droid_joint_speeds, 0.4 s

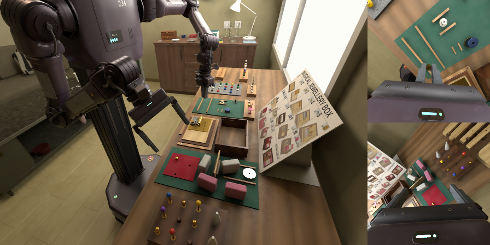R joints -15 4 -9 138 9 -88 28, 439 -181 231, 56 7 -82, -36 -88 -32, 110. L joints 82 79 -115 119 -60 -17 6, 320 339 81, 0 0 -100, 87 -49 0, 14. Torso joints 781. Base. Camera 674 -489 550, -42 69 -59, 87 49 -5

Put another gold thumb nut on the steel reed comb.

[0.00, 0.00, 0.00, 0.00, 0.00, 0.00, 0.00, 0.00, -0.10, -0.37, 0.11, 0.08, -0.08, -0.10, 1.83, 0.93, -0.001, 0.000, 0.000, 0.000]
